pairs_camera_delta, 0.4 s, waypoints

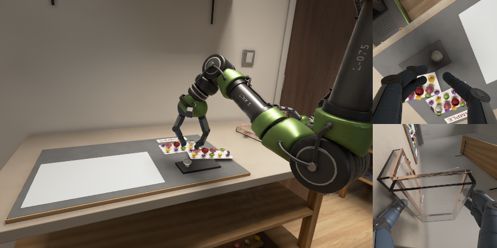R 446 -15 1048, -99 -16 2, 15 -97 -21, 104, tips 0 -61 146, 12 60 147, -12 60 147. L 14 58 685, -4 96 27, -97 -10 20, 27, tips 0 23 146, 12 -21 147, -12 -22 146. Base. Camera 337, 4 -96 -28

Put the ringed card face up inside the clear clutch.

R: position x=+0 y=+0 z=+0 rotation rx=+0.4 ry=+0.1 rz=-0.1 grip=-15 thumb thumb_x=+0 thumb_y=+11 thumb_z=+2 index index_x=+0 index_y=-10 index_z=+1 middle middle_x=+0 middle_y=-11 middle_z=+2 | L: position x=+40 y=-7 z=+29 rotation rx=+0.3 ry=-5.9 rz=-1.7 grip=-11 thumb thumb_x=+0 thumb_y=-6 thumb_z=+0 index index_x=+0 index_y=+5 index_z=+0 middle middle_x=+0 middle_y=+5 middle_z=+0 | base forward=+0 left=+0 turn_left=+0.0
